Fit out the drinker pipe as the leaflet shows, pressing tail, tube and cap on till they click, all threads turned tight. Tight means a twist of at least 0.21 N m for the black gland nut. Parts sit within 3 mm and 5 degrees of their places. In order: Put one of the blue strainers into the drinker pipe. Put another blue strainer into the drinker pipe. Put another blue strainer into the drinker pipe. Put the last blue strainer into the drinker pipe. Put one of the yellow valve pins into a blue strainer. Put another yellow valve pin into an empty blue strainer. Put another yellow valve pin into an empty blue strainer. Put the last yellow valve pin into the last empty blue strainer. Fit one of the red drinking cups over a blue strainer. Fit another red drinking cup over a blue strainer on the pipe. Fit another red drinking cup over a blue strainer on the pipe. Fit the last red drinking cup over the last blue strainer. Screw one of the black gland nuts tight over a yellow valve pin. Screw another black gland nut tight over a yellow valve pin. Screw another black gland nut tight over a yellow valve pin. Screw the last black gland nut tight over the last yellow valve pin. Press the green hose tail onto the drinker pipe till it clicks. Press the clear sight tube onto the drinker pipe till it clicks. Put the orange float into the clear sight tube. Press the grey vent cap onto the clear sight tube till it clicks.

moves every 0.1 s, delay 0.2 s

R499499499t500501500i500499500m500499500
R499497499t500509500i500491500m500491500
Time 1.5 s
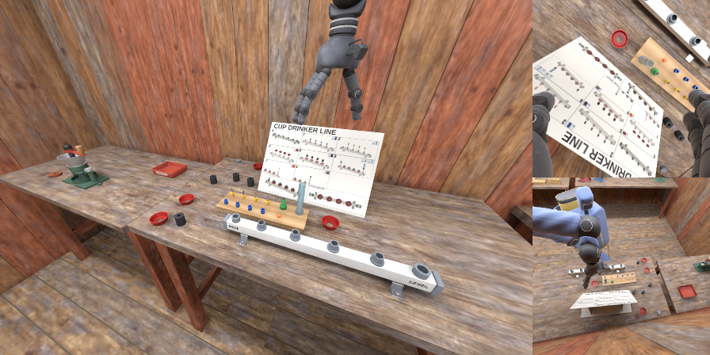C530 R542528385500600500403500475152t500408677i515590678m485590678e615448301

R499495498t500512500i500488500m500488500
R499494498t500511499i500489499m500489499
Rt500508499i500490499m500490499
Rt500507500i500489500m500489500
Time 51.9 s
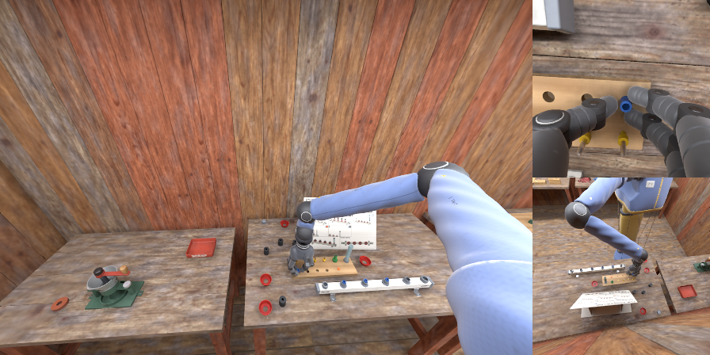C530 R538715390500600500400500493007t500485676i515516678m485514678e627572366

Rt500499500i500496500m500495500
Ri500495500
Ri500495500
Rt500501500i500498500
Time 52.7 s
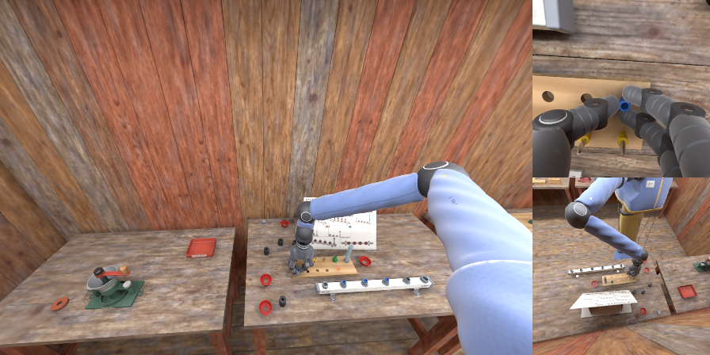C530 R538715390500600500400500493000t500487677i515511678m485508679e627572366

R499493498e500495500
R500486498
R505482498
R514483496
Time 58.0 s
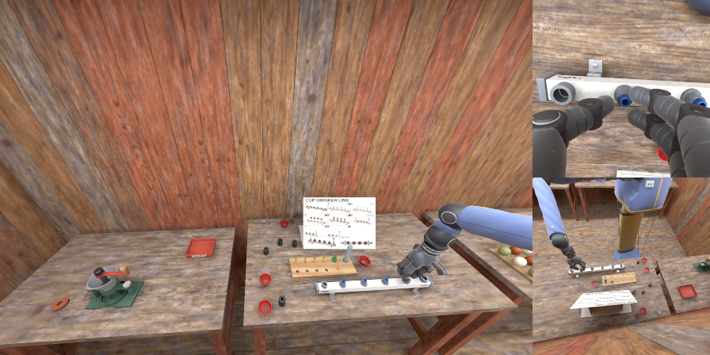C530 R660701376498600502400498493015t500480677i515518678m485518678e690569279

R498486499
R491481500500502500500m500506500
R481481503500503500500t500498500
R465486508499505500500
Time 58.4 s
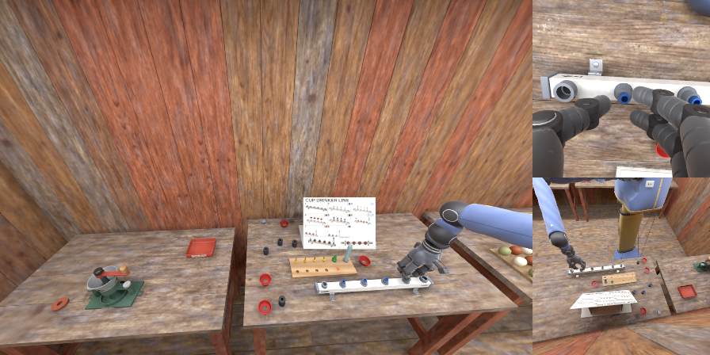C530 R659696376498600503400498494026t500475677i515523678m485523678e690569278

R451493511499507500500
R441498513499508500500
R437502513499508500500e487493546
R435503513499508500500e483490551
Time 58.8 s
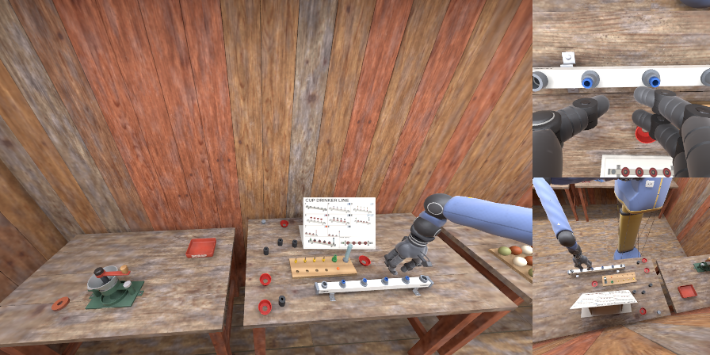C530 R644693380498600502400498502027t500474677i515524678m485525678e689567285

R436503513500509500500
R437504513500509500500
R436503513500508500500
R436503514500508500500
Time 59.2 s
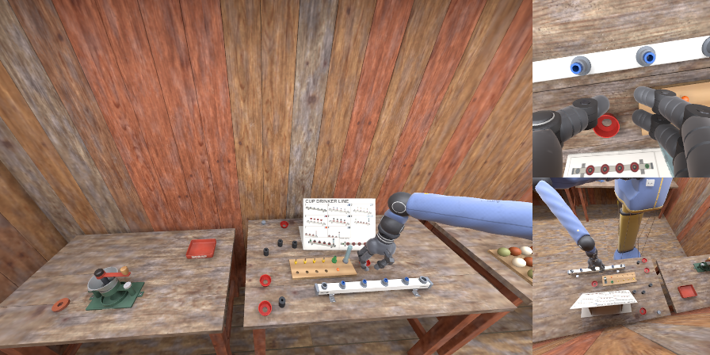C530 R613697386499600501401499516027t500474677i515524678m485525678e679566311

R436503514500509500500
R436503513500509500500
R435503513500509500500
R436503513500508500500
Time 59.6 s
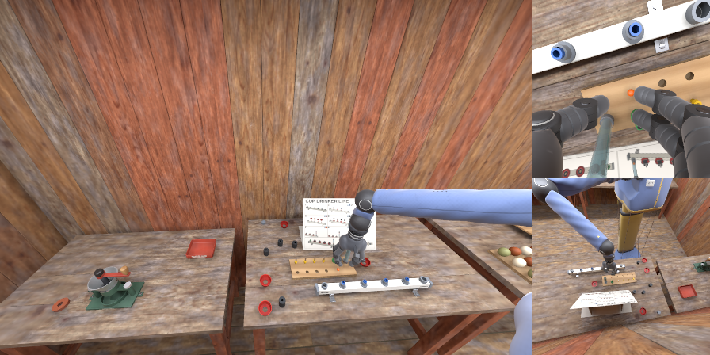C530 R589699391500600501404499528027t500474677i515524678m485525678e669567328

R437503513500508500500e451483554
R436503514500509500500e447481553
R435503516500509500500e445493548
R442508512500508500500e452507537
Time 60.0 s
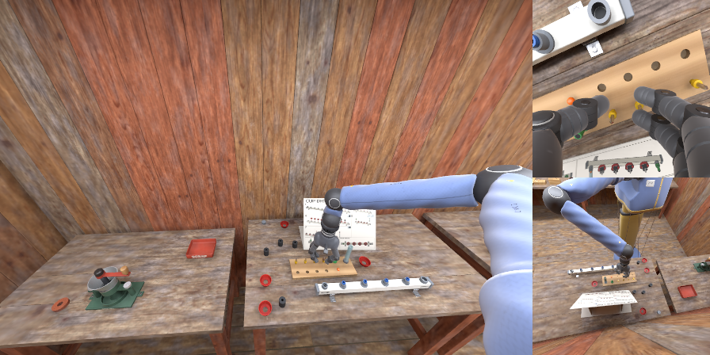C530 R558701397500600501409500541028t500474677i515524678m485525678e644564355

R453512509500507500500
R470514506500505500500
R485514502500503501500
R494508500501501501500
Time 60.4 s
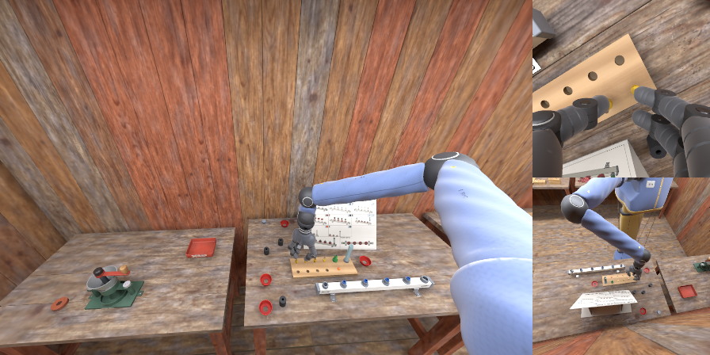C530 R539705401501600500414501550028t500474677i515524678m485525678e626566367

hold
hold
hold
R498506498t500506500i500495500m500495500
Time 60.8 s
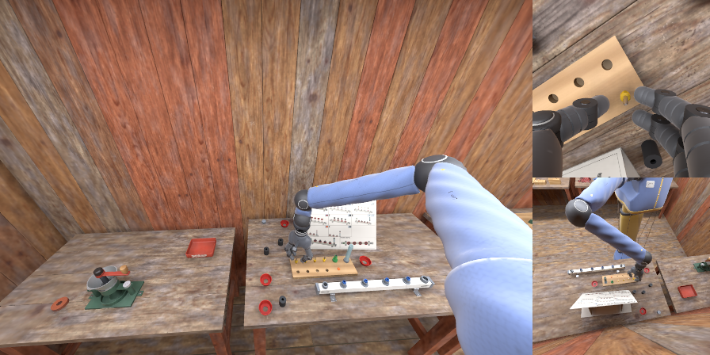C530 R537708402501600500414500551028t500474677i515524678m485525678e624568368

R498513498
R499515498t500506500i500495500m500495500
R499513499t500506500i500495500m500495500
R499508498t500506500i500495500m500495500
